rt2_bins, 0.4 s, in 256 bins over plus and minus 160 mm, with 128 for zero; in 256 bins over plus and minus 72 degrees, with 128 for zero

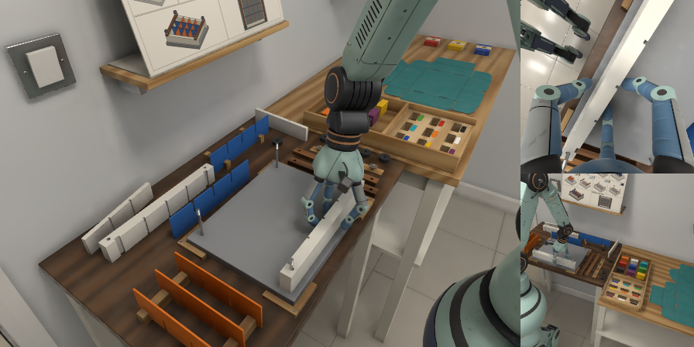R 299 -54 53, -5 23 -97, 100 0 -5, 50, tips 0 -33 146, 28 17 146, -28 17 146. Base. Camera 115 436 554, 46 -65 -61, -82 -57 -2

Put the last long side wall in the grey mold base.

0 146 140 162 124 127 128 166 128 128 128 128 128 128 128 128 128 128 128 128
